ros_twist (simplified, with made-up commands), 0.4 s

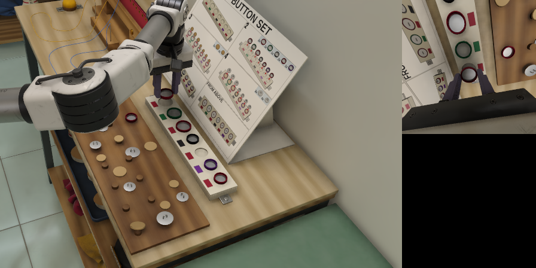R 714 288 57, 0 1 -100, -90 -44 0, 37. Camera 716 -663 774, 8 74 -67, 100 -2 10

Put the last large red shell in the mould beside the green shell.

twist: {linear: {x: 0.000, y: 0.000, z: -0.010}, angular: {x: 0.00, y: 0.00, z: 0.00}}
gripper: {position: 0.028}
